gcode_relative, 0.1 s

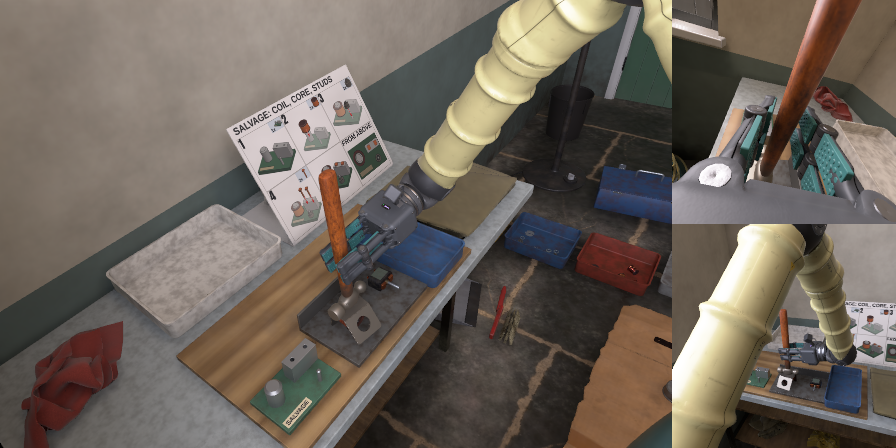R 638 103 181, -29 92 -25, 95 30 0, 30. Camera 100 297 718, 74 -26 -62, -39 -92 -8

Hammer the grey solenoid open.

G91 G1 X0.5 Y-0.1 Z-14.6 A0.2 B0.1 C1.3 S29.4
